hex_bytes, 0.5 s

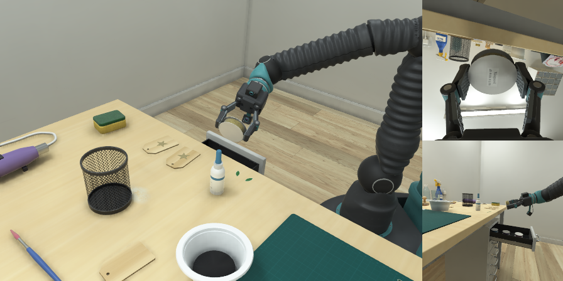R 67 430 725, -44 31 -84, 89 23 -39, 62. Camera 695, 2 54 84, 100 -3 0

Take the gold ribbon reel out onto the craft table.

66E7D9A1CA6F591A5E7ED
